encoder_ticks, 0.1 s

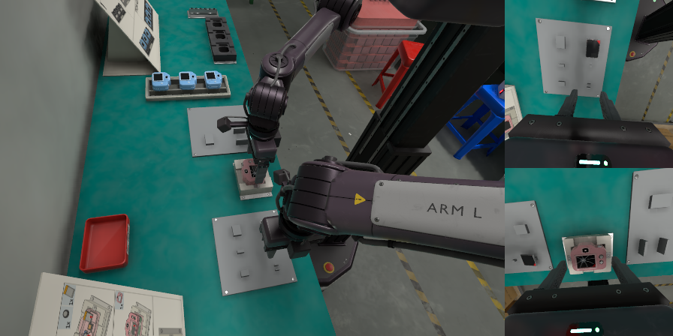R joints 6 -3 -52 76 -21 -82 64, 313 102 75, 0 0 -100, 16 -99 0, 86. L joints 8 72 -55 108 -49 -30 26, 273 339 96, 0 0 -100, -99 -16 0, 42. Torso joints 946. Base. Camera 411 545 657, -12 -59 -80, -99 5 11
2121,2008,1454,2912,1807,1116,2780,86,2141,2871,1421,3275,1488,1707,2340,42,946,0,0,2048

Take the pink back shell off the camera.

2125,2008,1449,2898,1811,1128,2780,86,2141,2871,1421,3274,1488,1707,2340,42,946,0,0,2048
